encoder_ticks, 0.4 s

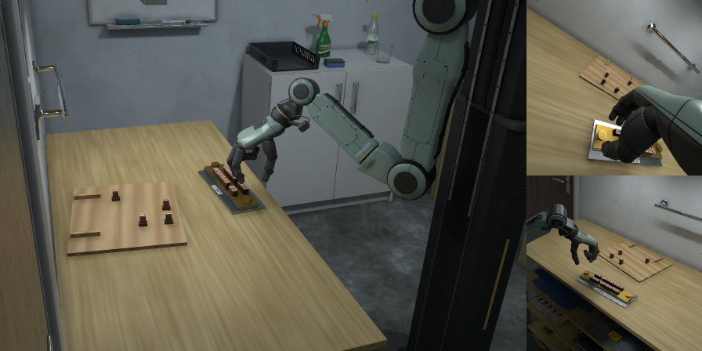R joints 46 -4 127 21 -91 -30, 427 -229 104, 1 0 -100, 99 -17 1, 44, tips 19 25 149, 31 88 150, 8 88 150, -14 48 79. Torso joints 653. Base. Camera 795 1110 774, -26 -86 -43, -96 26 4
2568,2002,3493,2285,1013,1711,44,19,25,149,31,88,150,8,88,150,-14,48,79,653,0,0,2048

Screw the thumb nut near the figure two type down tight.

2610,1938,3611,2306,944,1701,45,19,24,149,31,88,150,8,88,149,-13,48,79,653,0,0,2048
